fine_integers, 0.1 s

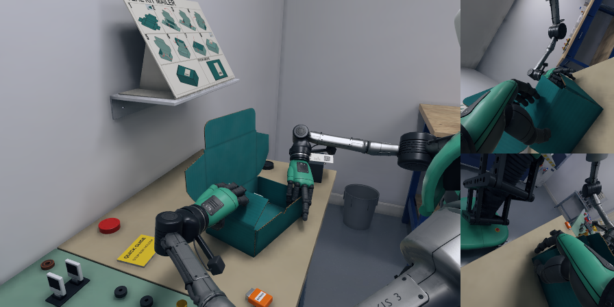R 479 -128 18, 4 17 -99, -68 72 9, 49, tips 15 53 118, 20 86 127, 4 148 107, -12 57 121, -25 61 109. L 516 138 101, 37 -67 -64, 24 74 -63, 61, tips 15 -9 125, 21 -86 126, 4 -85 125, -12 -85 122, -28 -87 109. Base. Camera 66 636 521, 63 -69 -37, -74 -68 1
47914,-12849,1807,-11130,28220,2137,4865,1466,5327,11790,2028,8564,12746,424,14821,10702,-1220,5682,12106,-2453,6078,10932,51640,13753,10051,1287,25019,-9890,6123,1508,-911,12451,2150,-8593,12593,393,-8476,12516,-1218,-8490,12155,-2789,-8666,10895,0,0,0

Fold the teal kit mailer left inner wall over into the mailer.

47868,-12892,1396,-11103,28300,2094,3383,1280,5853,11554,2026,8571,12747,428,14782,10745,-1136,5037,11839,-2441,6064,10929,51993,12443,8776,855,25657,-8052,6132,1519,-898,12451,2155,-8462,12500,392,-8422,12540,-1224,-8483,12158,-2783,-8652,10898,-1,8,4
